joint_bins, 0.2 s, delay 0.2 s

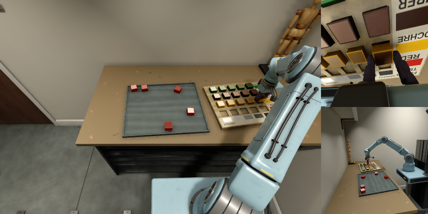R joints 40 51 9 77 -26 61 -52, 566 -355 54, 0 0 -100, 12 -99 0, 35. Torso joints 480. Base. Camera 16 183 662, 63 -1 -78, -2 -100 0

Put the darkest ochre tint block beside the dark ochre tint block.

128 130 128 129 128 125 129 2 128 128 128 128
